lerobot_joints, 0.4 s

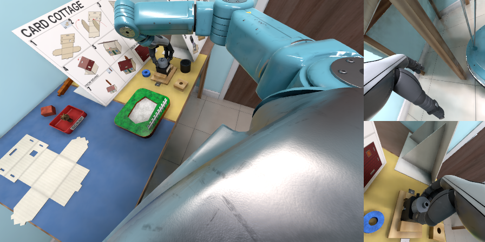R joints 94 37 -85 83 55 -114 130, 585 -327 854, 0 0 -100, 0 -100 0, 37, tips 15 21 124, 21 72 125, 4 73 125. L joints -38 56 -35 95 -96 -25 133, 108 347 507, 0 0 -100, -94 34 0, 96, tips 15 12 123, 21 -106 124, 4 -106 125. Torso joints 203. Base. Camera 160 -44 1236, 34 -32 -88, -69 -72 0
{"right_j1.pos": 93.5, "right_j2.pos": 37.5, "right_j3.pos": -84.9, "right_j4.pos": 83.1, "right_j5.pos": 55.2, "right_j6.pos": -113.8, "right_j7.pos": 129.9, "right_grip.pos": 38, "right_thumb_x.pos": 15.0, "right_thumb_y.pos": 21.3, "right_thumb_z.pos": 124.2, "right_index_x.pos": 21.4, "right_index_y.pos": 72.4, "right_index_z.pos": 125.3, "right_middle_x.pos": 3.6, "right_middle_y.pos": 73.4, "right_middle_z.pos": 124.9, "left_j1.pos": -37.7, "left_j2.pos": 56.0, "left_j3.pos": -34.8, "left_j4.pos": 95.1, "left_j5.pos": -96.3, "left_j6.pos": -24.8, "left_j7.pos": 133.3, "left_grip.pos": 100, "left_thumb_x.pos": 15.2, "left_thumb_y.pos": 12.0, "left_thumb_z.pos": 123.1, "left_index_x.pos": 21.2, "left_index_y.pos": -105.7, "left_index_z.pos": 124.2, "left_middle_x.pos": 4.1, "left_middle_y.pos": -106.2, "left_middle_z.pos": 125.3, "t1.pos": 202.7, "forward.pos": 0.0, "left.pos": 0.0, "turn_left.pos": 0.0}

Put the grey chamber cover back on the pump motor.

{"right_j1.pos": 101.5, "right_j2.pos": 27.3, "right_j3.pos": -98.3, "right_j4.pos": 59.2, "right_j5.pos": 77.6, "right_j6.pos": -115.2, "right_j7.pos": 153.5, "right_grip.pos": 23, "right_thumb_x.pos": 17.1, "right_thumb_y.pos": 49.2, "right_thumb_z.pos": 116.2, "right_index_x.pos": 20.2, "right_index_y.pos": 53.9, "right_index_z.pos": 120.5, "right_middle_x.pos": 4.4, "right_middle_y.pos": 64.4, "right_middle_z.pos": 122.7, "left_j1.pos": -37.9, "left_j2.pos": 56.1, "left_j3.pos": -34.7, "left_j4.pos": 95.3, "left_j5.pos": -96.1, "left_j6.pos": -24.9, "left_j7.pos": 133.1, "left_grip.pos": 100, "left_thumb_x.pos": 15.2, "left_thumb_y.pos": 11.9, "left_thumb_z.pos": 123.1, "left_index_x.pos": 21.2, "left_index_y.pos": -105.6, "left_index_z.pos": 124.3, "left_middle_x.pos": 4.1, "left_middle_y.pos": -106.1, "left_middle_z.pos": 125.3, "t1.pos": 201.9, "forward.pos": -0.1, "left.pos": -0.2, "turn_left.pos": 0.0}
